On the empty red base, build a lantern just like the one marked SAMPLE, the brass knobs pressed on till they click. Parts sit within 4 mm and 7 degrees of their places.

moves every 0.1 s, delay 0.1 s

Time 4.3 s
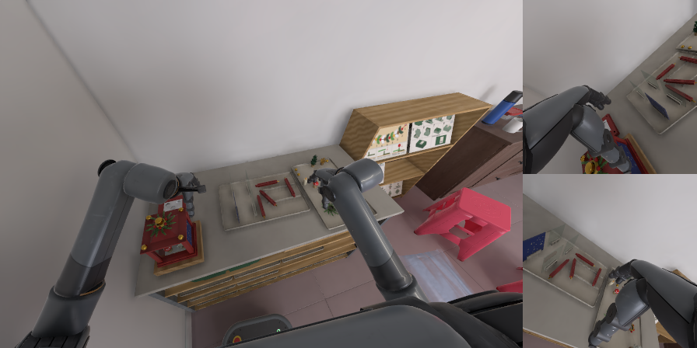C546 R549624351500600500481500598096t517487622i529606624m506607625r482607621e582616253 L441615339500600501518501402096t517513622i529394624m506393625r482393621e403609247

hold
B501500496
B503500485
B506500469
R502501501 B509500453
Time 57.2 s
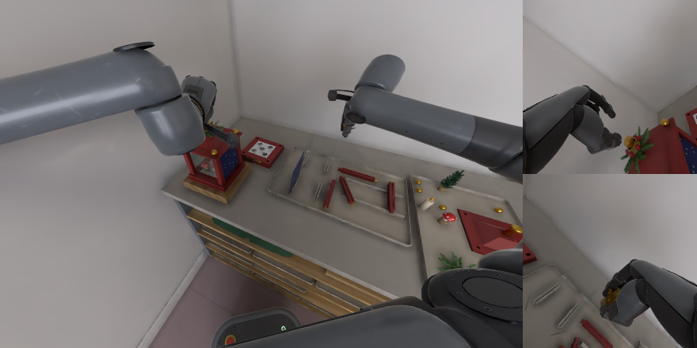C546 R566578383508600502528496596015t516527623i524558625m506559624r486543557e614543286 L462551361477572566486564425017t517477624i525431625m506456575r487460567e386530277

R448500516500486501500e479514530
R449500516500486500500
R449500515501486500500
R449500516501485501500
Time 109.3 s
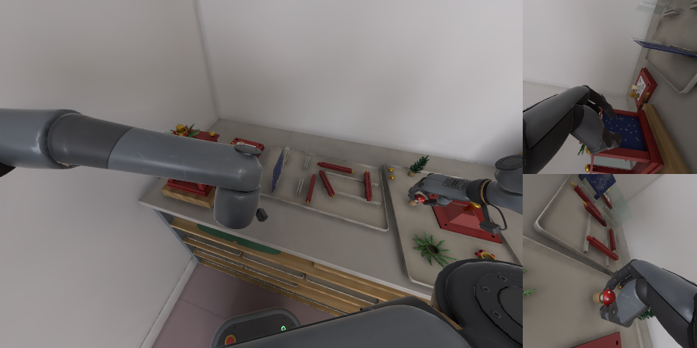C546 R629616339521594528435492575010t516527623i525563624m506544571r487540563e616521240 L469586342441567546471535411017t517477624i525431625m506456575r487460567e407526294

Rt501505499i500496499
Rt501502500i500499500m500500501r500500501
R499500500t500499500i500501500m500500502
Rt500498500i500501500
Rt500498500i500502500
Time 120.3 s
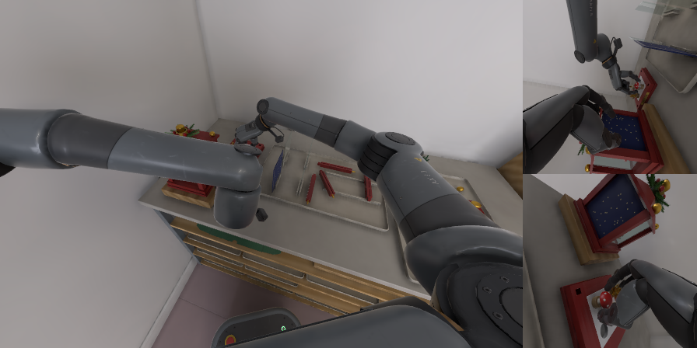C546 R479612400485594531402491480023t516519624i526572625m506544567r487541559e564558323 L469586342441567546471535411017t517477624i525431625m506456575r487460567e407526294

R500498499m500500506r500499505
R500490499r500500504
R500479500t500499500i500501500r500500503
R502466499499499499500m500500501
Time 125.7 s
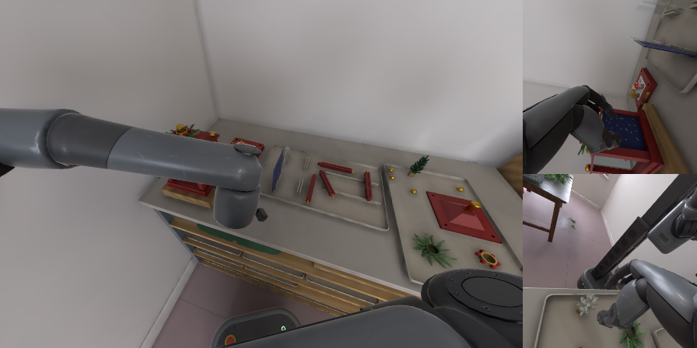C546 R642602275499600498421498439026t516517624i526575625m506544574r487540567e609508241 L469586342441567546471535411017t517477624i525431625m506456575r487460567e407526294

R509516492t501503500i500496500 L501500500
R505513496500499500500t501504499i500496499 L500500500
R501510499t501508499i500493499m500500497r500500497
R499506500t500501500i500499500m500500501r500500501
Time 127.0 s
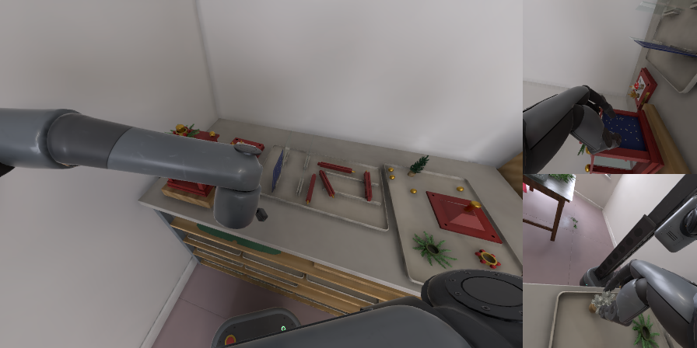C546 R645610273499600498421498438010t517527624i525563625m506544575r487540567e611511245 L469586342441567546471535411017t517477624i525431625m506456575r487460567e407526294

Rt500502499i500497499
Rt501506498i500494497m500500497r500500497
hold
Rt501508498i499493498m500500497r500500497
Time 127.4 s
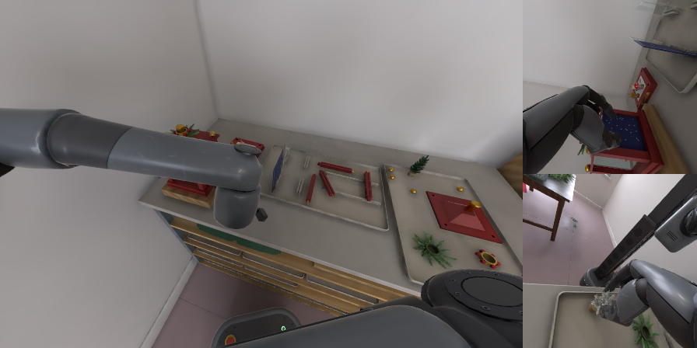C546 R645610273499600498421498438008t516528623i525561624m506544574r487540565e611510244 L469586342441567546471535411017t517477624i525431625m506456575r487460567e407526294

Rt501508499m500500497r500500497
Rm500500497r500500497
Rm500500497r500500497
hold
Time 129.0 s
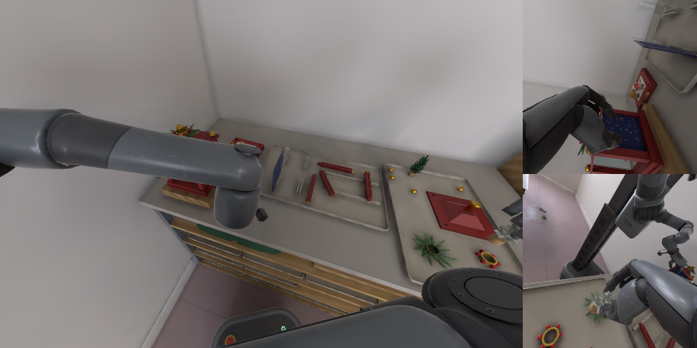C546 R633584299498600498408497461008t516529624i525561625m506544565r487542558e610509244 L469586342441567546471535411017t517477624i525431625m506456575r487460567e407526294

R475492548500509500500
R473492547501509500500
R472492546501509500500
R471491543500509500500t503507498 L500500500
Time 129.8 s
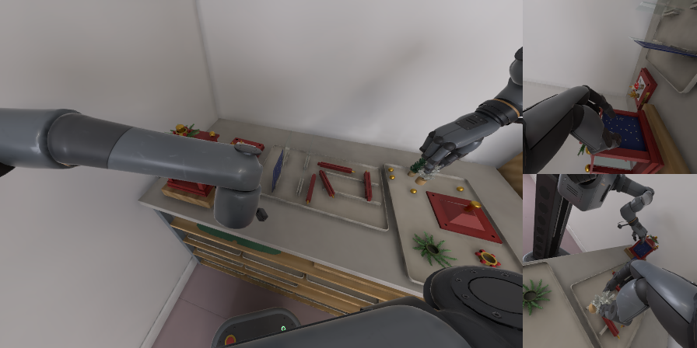C546 R608577339498600498401498489008t517528623i525561625m506544565r487542558e616519260 L469586342441567546471535411017t517477624i525431625m506456575r487460567e407526294

R463490539500509500500
R463491538500509500500
R462491537501510500500
R461492536501510500500
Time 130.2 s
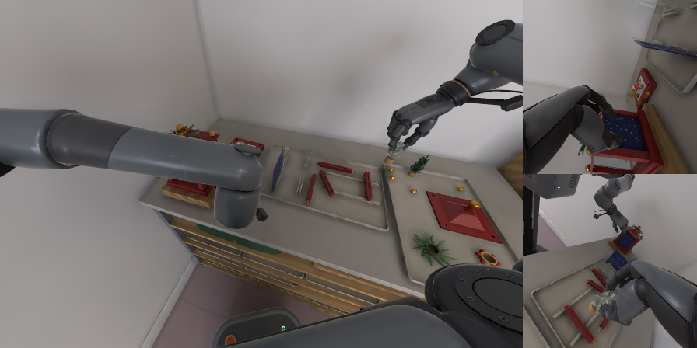C546 R592572356498600498400498503008t517528623i525561625m506544565r487542558e616526271 L469586342441567546471535411017t517477624i525431625m506456575r487460567e407526294

R459493534501509500500
R457494533501509500500
R456495532501510500500
R455496529501510500500
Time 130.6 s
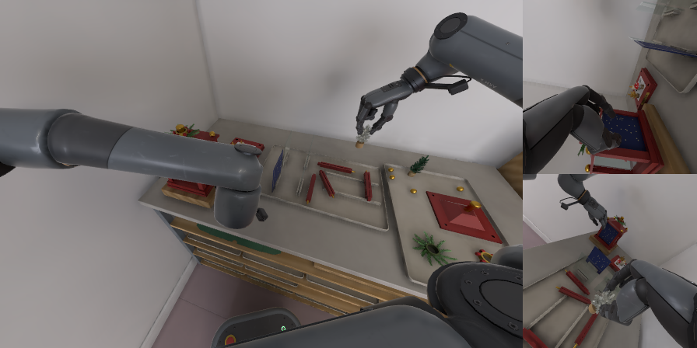C546 R573569371497600499401498517008t517528623i525561625m506544565r487542558e614532283 L469586342441567546471535411017t517477624i525431625m506456575r487460567e407526294

R453497527501509500500
R452499526501509500500
R452500524500509500500
R451501523500509500500e481504524
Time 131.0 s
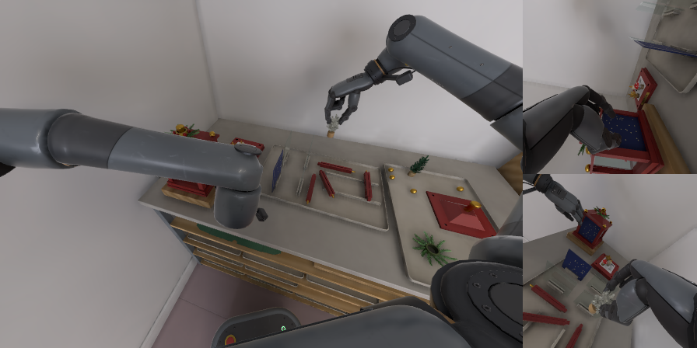C546 R553568383497600499405497531008t517528623i525561625m506544565r487542558e607537295 L469586342441567546471535411017t517477624i525431625m506456575r487460567e407526294

R450501522501509500500e479502524
R450501522501509499500e476502524
R450501522501510499500
R450501522501510500500
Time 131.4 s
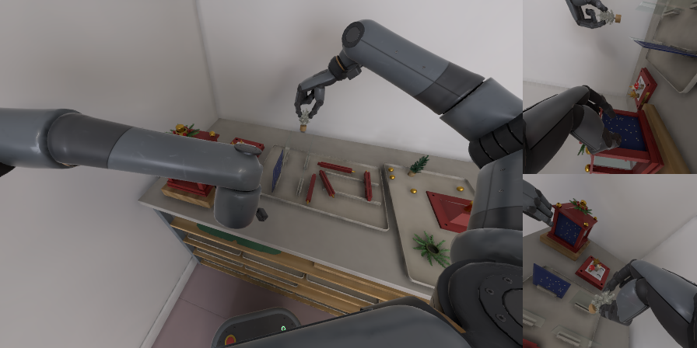C546 R531568393497600499410498543008t517528623i525561625m506544565r487542558e598538307 L469586342441567546471535411017t517477624i525431625m506456575r487460567e407526294

R451502522501509500500
R451502522501509500500t500507499
R451504522501510500500
R451509522501510499500e460499517
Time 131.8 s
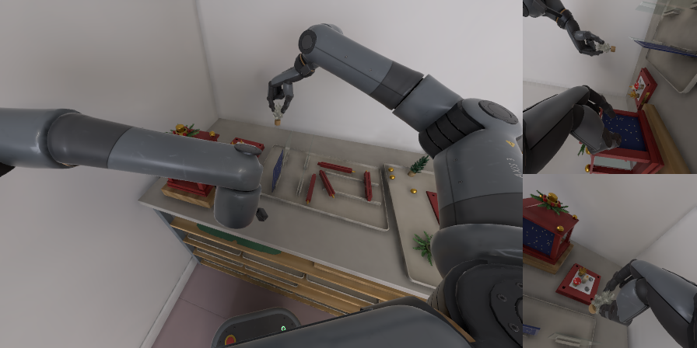C546 R509568402497600500417497556008t517528623i525561625m506544565r487542558e583539317 L469586342441567546471535411017t517477624i525431625m506456575r487460567e407526294

R454516521501511499500e459500516
R460527519501512500500e466506511
R467539515501513500500
R478547511501512499500
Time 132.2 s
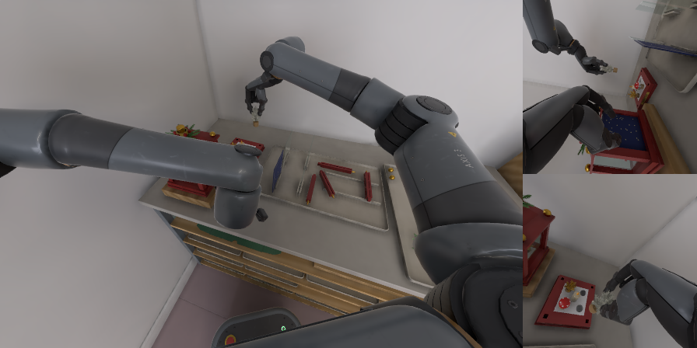C546 R490577411497600500428498569008t516529624i525561625m506544565r487542558e566541324 L469586342441567546471535411017t517477624i525431625m506456575r487460567e408526294

R488550507500511499500
R496542503500508500500t503507498
R499530501501504500500
R501515500
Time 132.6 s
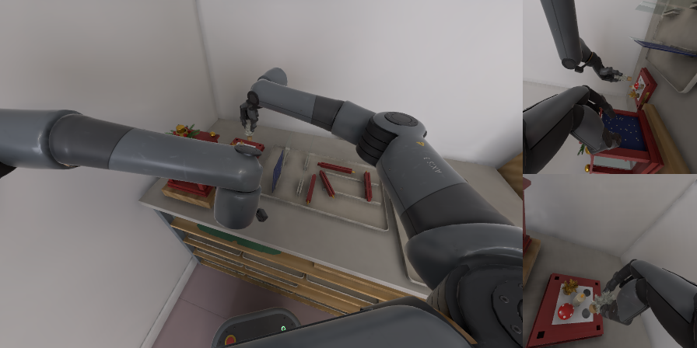C546 R485595413497600500438498578008t516529624i525561625m506544565r487542558e560548325 L469587342441567546471535411017t517477624i525431625m506456575r487460567e408526294

R501505499
R500501499
hold
hold
hold
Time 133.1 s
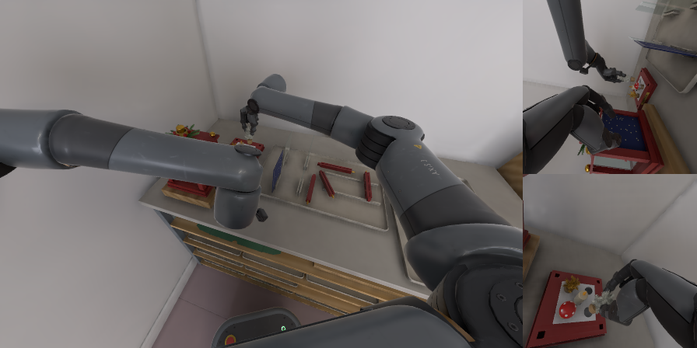C546 R484598413498600501438498579008t517528623i525561625m506544565r487542558e560550325 L469586342441567546471535411017t517477624i525431625m506456575r487460567e407526294

R501507500
R501514500501501501500
R501517500
R501515501501500501500
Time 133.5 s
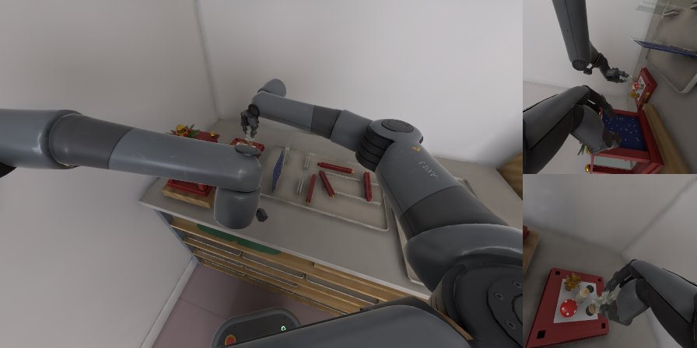C546 R485601413497600502439497579008t517528623i525561625m506544565r487542558e560552325 L469586342441567546471535411017t517477624i525431625m506456575r487460567e407526294

R501511500
R500506500
R500504500501500500500e500499501
R500504500
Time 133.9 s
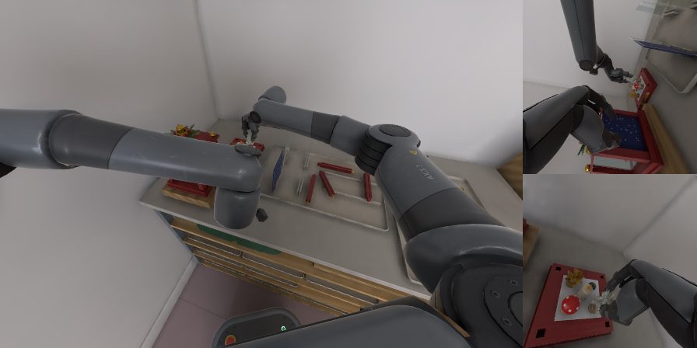C546 R485606413496600503439496579008t517528623i525561625m506544565r487542558e561554325 L469586342441567546471535411017t517477624i525431625m506456575r487460567e407526294

hold
hold
hold
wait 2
R500502500t501504499i500496499
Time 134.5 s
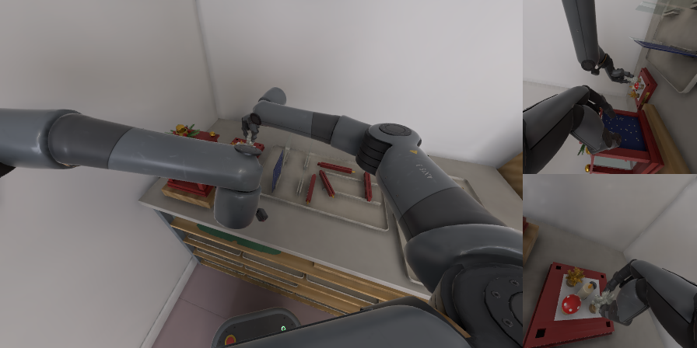C546 R485606413496600503439495579008t517528623i525561625m506544565r487542558e561554325 L469586342441567546471535411017t517477624i525431625m506456575r487460567e407526294

R500503500t500499500i500499500
Ri500501500
Rt500499500i500502500
Rt500498500i500503500
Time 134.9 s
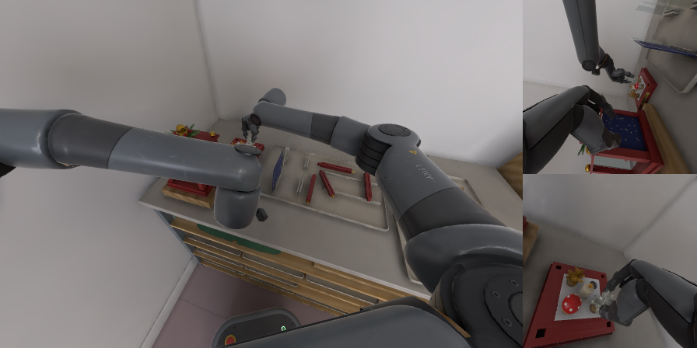C546 R485607414496600503439495579010t517527624i525562625m506544565r487542558e561554325 L469586342441567546471535411017t517477624i525431625m506456575r487460567e407526294

Rt500497500i500503500
Rt500493500i501508500m500500504r500499503
Rt500495500m500500506r500499505
Rt500498500i500505500m500500506r500499505
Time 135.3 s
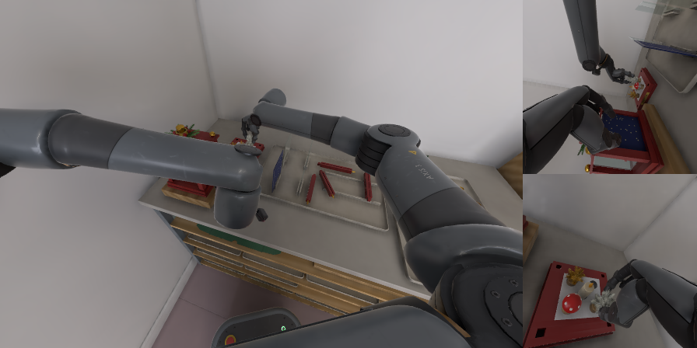C546 R485607413496600503439495579017t517522624i525568625m506544567r487541559e561554325 L469586342441567546471535411017t517477624i525431625m506456575r487460567e407526294

R500498499m500500506r500499506
R500490500
R500480500m500500503
R500476500
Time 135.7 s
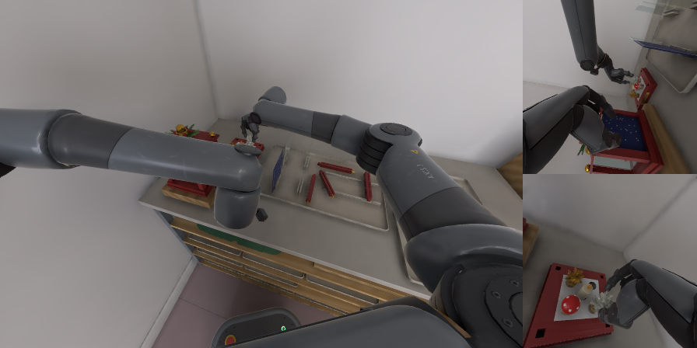C546 R485604413496600503439495579019t517522624i526571625m506544574r487540566e561554324 L469586342441567546471535411017t517477624i525431625m506456575r487460567e407526294

R500479499r500500501
R500488499
hold
hold
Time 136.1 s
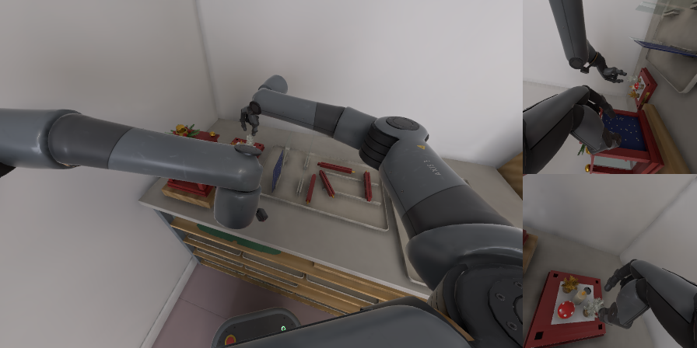C546 R485597413496600503439495579019t517522624i526571625m506544575r487540567e562550325 L469586342441567546471535411017t517477624i525431625m506456575r487460567e407526294

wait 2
R500499500t500497501i500505501m500500504
Rt500486502i502517502m500505523
Rt500474500i503527500m500529543
Rt500470498i503526498m500552544
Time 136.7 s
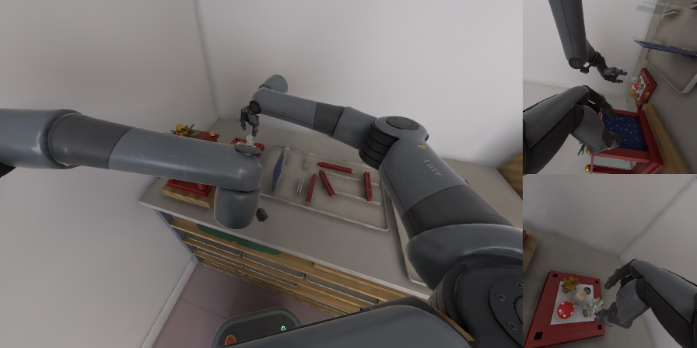C546 R485597413496600503439495579032t517514625i527581627m506544588r487540567e562550325 L469586342441567546471535411017t517477624i525431625m506456575r487460567e407526294

Rt500477497i502518497m500553527
Ri501510497m500539508
Rm500519500
hold
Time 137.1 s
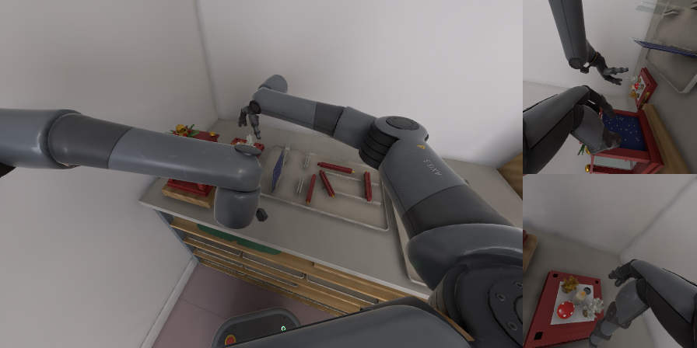C546 R485597413496600503439495579096t516487622i529604624m506602625r487540567e561550325 L469586342441567546471535411017t517477624i525431625m506456575r487460567e407526294

hold
R501487500500500499500t500502501i500499500m500497500
R504473499t500508502i499494500m500491500
R515463496501500498500t500514502i499490500m500488500e514481497
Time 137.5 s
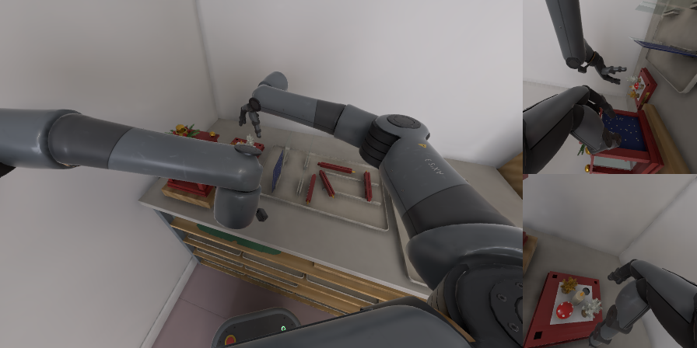C546 R485593413497600503439496579096t517488622i528600626m506605625r487540567e561549325 L469586342441567546471535411017t517477624i525431625m506456575r487460567e407526294

R528463493502500497500t500516501i499492499m500488500e525478494
R541473490502501497500t500512500i499493499m500488500
R549486488502501497500t500510500i499491500m500488500
R553495488501501497500t500512500i499489500m500488500
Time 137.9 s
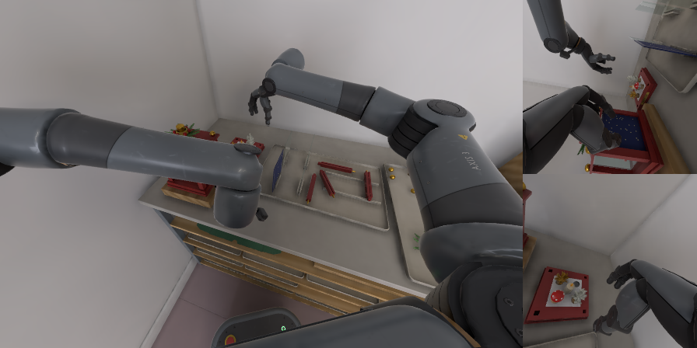C546 R499580410501600506439496579068t517505624i527589625m506590625r487540567e572541322 L469586342441567546471535411017t517477624i525431625m506456575r487460567e407526294

R553498488501500497500t500512500i499489500m500488500
R552500487500500497500t500509500i499491500m500495500
R551500487500500498500t500502500m500495500
R552500488501500498500t500502500e532492474
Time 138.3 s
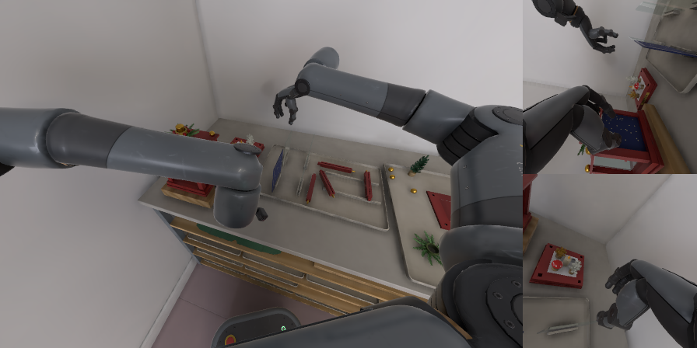C546 R522579405505600508439497580044t517517624i526576625m506578625r487540567e590540313 L469586342441567546471535411017t517477624i525431625m506456575r487460567e407526294

R552500488501500497500i500498499m500497499r500500499e528490474
R552500487501501497500t500501500i500500499m500499500r500501500e526490472
R552501487501501497500t500501500r500501500
R552500488501500497500i500501500r500500501
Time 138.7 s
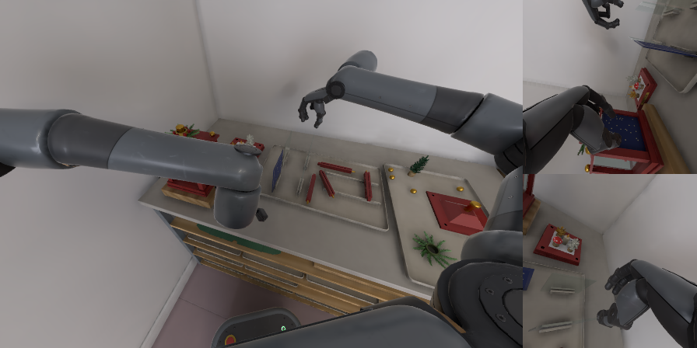C546 R545580400509599510440497580040t517518624i526574624m506575624r487540566e603537301 L469586342441567546471535411017t517477624i525431625m506456575r487460567e407526294

R552499488501500498500
R553500488501501498500
R552500488501501497500
R552500488501500497500
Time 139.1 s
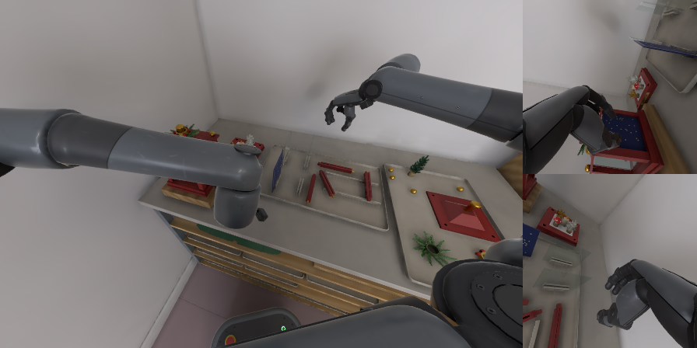C546 R569580394512598512440497580041t517518624i526575624m506575625r487540567e611533288 L469586342441567546471535411017t517477624i525431625m506456575r487460567e407526294

R552500488501500497500
R552500488501501497500
R552499488501501498500
R552499488501500498500
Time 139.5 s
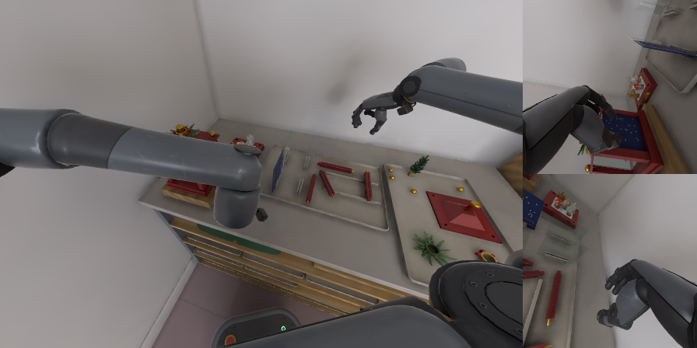C546 R592580389516598514441498581041t517518624i526575624m506575625r487540567e615529277 L469586342441567546471535411017t517477624i525431625m506456575r487460567e407526294

R552500488501500497500
R552500488501501497500
R552500488501501497500
R553500487501501498500
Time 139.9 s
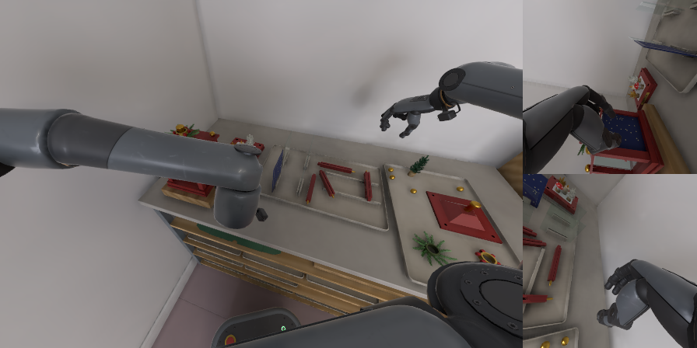C546 R615580384520597516441499581041t517518624i526575624m506575625r487540567e616526270 L469586342441567546471535411017t517477624i525431625m506456575r487460567e407526294

R553501487501501498500
R552503488501500497500
R549507489501500497500
R542521490502501497500
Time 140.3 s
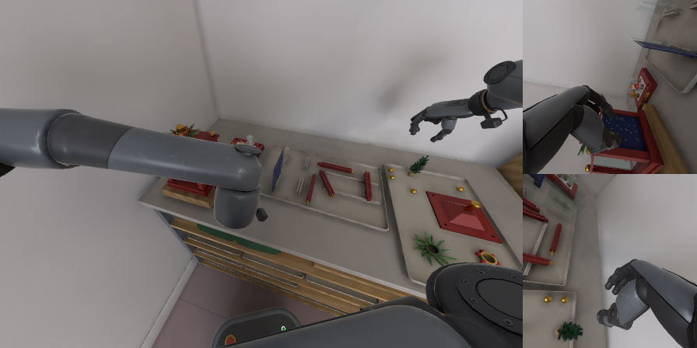C546 R638580379523596518442499581041t517518624i526575624m506575625r487540567e617525268 L469586342441567546471535411017t517477624i525431625m506456575r487460567e407526294

R532534492502501496500
R518533496
R507526499
R501514499500500499500
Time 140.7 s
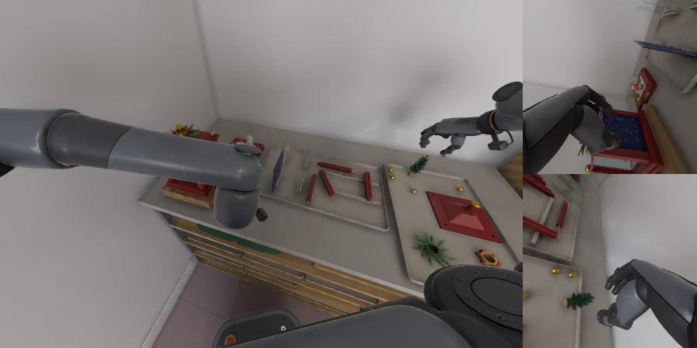C546 R649593376527594519442500582040t517518624i526575624m506575625r487540567e617527270 L469586342441567546471535411017t517477624i525431625m506456575r487460567e407526294

R499504499
hold
hold
hold
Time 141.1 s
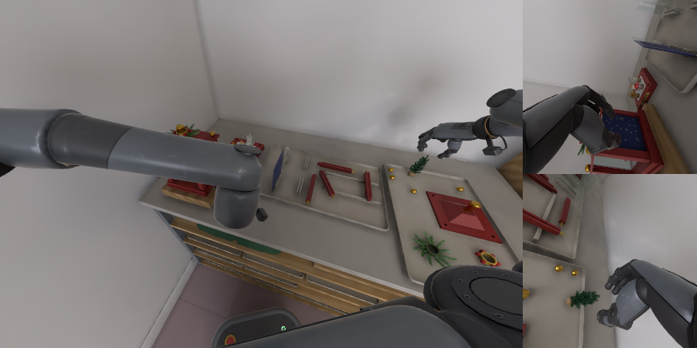C546 R650595376528594520442500582040t517518624i526575624m506575625r487540567e617528270 L469586342441567546471535411017t517477624i525431625m506456575r487460567e407526294

R497507498
R493515495
R492518494
R494518495t500503500i500498500m500497500
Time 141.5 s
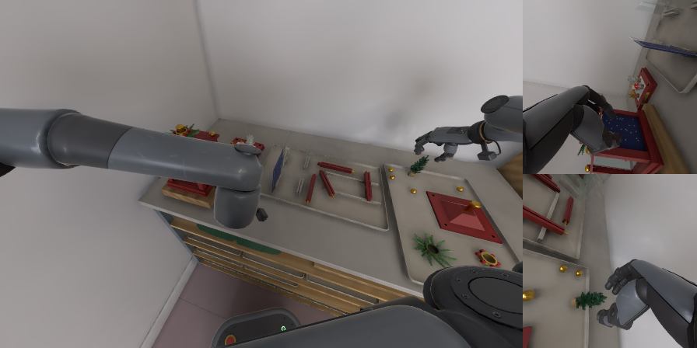C546 R648600375528594520442500582040t517518624i526575624m506575625r487540567e617528269 L469586342441567546471535411017t517477624i525431625m506456575r487460567e407526294

R496516497i500499500m500499499r500500499
R498512499t500507499i500497500m500497499r500500497
R499506500t500501500i500501500m500499500r500500499
Rt500504499i500499500m500498500
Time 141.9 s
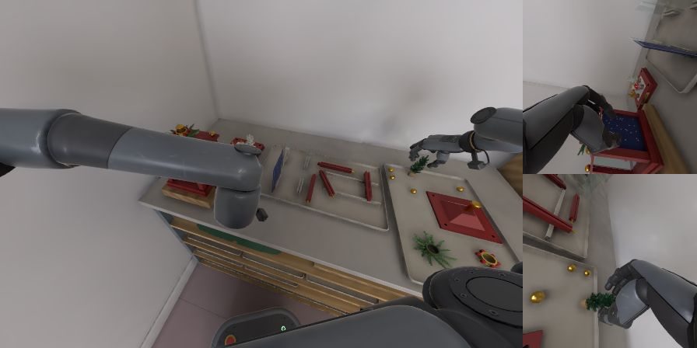C546 R646606373528594519442500582034t517523623i526573624m506573624r487540566e617529269 L469586342441567546471535411017t517477624i525431625m506456575r487460567e407526294

Rt500498500
Rt500504500i500496500m500496500r500500501
hold
Ri500496500m500496500
Rt500503500i500496500m500496500
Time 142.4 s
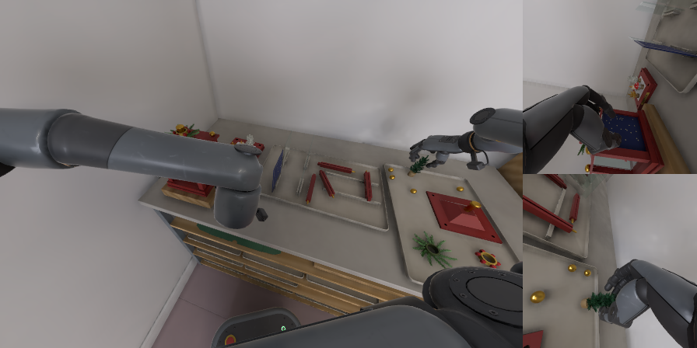C546 R646606374528594520442500582029t517525623i526571624m506570624r487540566e617529270 L469586342441567546471535411017t517477624i525431625m506456575r487460567e407526294

Rt500503500i500496500m500496500
Rt500503500i500496500m500496500
Rt500503500i500496500m500496500
Rt500504500i500496500m500496500
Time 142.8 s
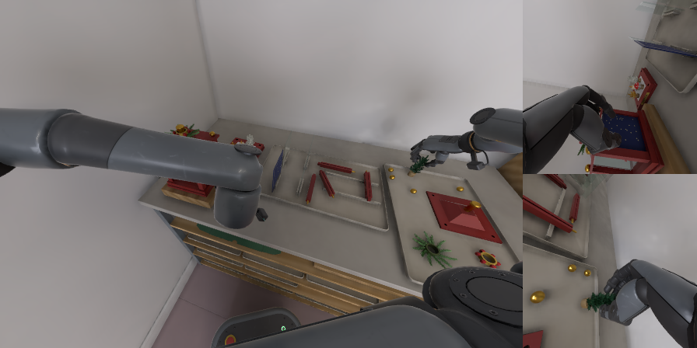C546 R646606374528594520442500582021t517529623i525566624m506565624r487540567e617529270 L469586342441567546471535411017t517477624i525431625m506456575r487460567e407526294

Ri500496500m500496500
Rt500504500i500496500m500496500
Rt500499500i500501500m500496500
Rt500503499i500499500m500500499
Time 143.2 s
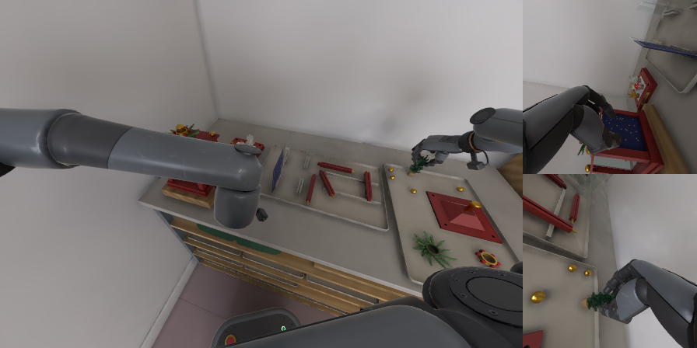C546 R646606374528594520442500582014t517531624i525562625m506561625r487540567e617529270 L469586342441567546471535411017t517477624i525431625m506456575r487460567e407526294

Rt501507498i500497499m500499499r500500498
Rt500506498i500498499m500500499r500500497
Rt500504499
Rt500504499i500498499m500498499r500500497
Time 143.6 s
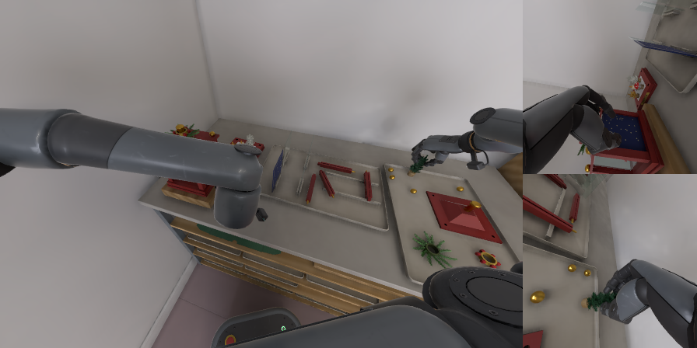C546 R646606374528594520442500582014t517532623i525563624m506561624r487540564e617529270 L469586342441567546471535411017t517477624i525431625m506456575r487460567e407526294

Rr500500497
hold
Ri500497500r500501498
R500494500
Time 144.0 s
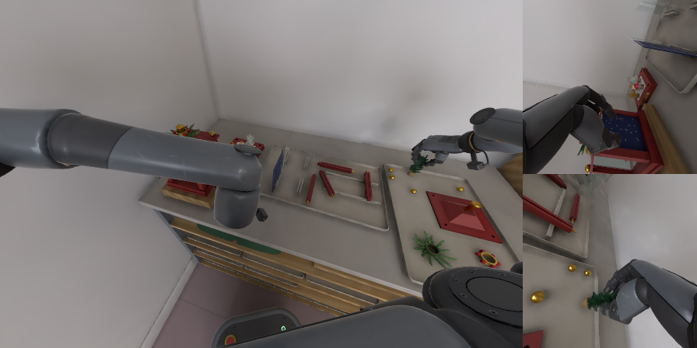C546 R646606374528594520442500582014t517532623i525563624m506561624r487540561e617529270 L469586342441567546471535411017t517477624i525431625m506456575r487460567e407526294

R500484500
R500471500
R499460499501498500500
R497452500501497500500r500500499
